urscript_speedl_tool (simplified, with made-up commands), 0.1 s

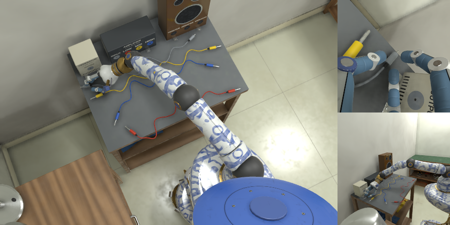R -335 1533 587, -80 57 -21, -49 -41 77, 26, tips 0 -21 146, 18 10 147, -18 11 147. Base. Camera 1570, 0 96 29, 100 0 0

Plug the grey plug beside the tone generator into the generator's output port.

speedl(in_tool([0.000, 0.000, 0.000, 0.12, 0.10, -0.09]), a=5)
rq_move(208)
set_thumb([0.000, 0.000, 0.000])
set_index([0.000, 0.000, 0.000])
set_middle([0.000, 0.000, 0.000])
set_base([0.000, 0.000, 0.00])
